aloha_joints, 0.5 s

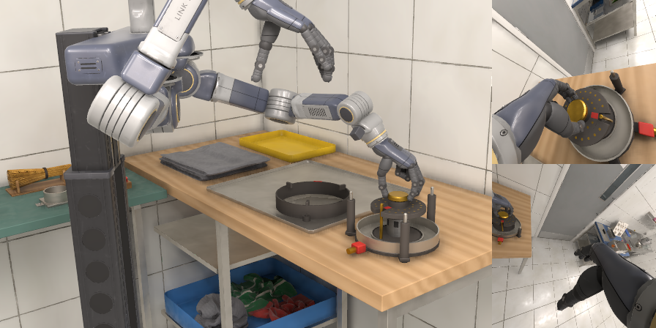R joints 86 104 -33 85 97 -110 9, 367 -429 490, 0 0 -100, 100 0 0, 96, tips 15 -12 123, 21 106 124, 4 106 125, -13 107 122, -28 104 102. L joints 9 71 -73 64 46 -64 34, 635 -21 126, 0 0 -100, -94 34 0, 45, tips 15 -16 124, 24 -76 125, 6 -77 125, -10 -43 56, -22 -42 51. Torso joints 597. Base. Camera 342 -1493 647, -5 96 -28, 100 4 -4
[0.158, 1.246, -1.278, 1.111, 0.797, -1.125, 0.602, 0.47, 0.015, -0.016, 0.124, 0.024, -0.076, 0.125, 0.006, -0.077, 0.125, -0.010, -0.043, 0.056, -0.022, -0.042, 0.051, 1.497, 1.807, -0.576, 1.475, 1.690, -1.923, 0.152, 1.00, 0.015, -0.012, 0.123, 0.021, 0.106, 0.124, 0.004, 0.106, 0.125, -0.013, 0.107, 0.122, -0.028, 0.104, 0.102, 0.597, 0.000, 0.000, 0.000]

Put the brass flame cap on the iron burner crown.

[0.162, 1.241, -1.279, 1.116, 0.794, -1.122, 0.603, 0.32, 0.015, -0.029, 0.122, 0.023, -0.070, 0.124, 0.006, -0.070, 0.124, -0.011, -0.043, 0.056, -0.021, -0.041, 0.052, 1.497, 1.807, -0.576, 1.475, 1.690, -1.923, 0.153, 1.00, 0.015, -0.012, 0.123, 0.021, 0.106, 0.124, 0.004, 0.106, 0.125, -0.013, 0.107, 0.122, -0.028, 0.104, 0.102, 0.597, 0.000, 0.000, 0.000]
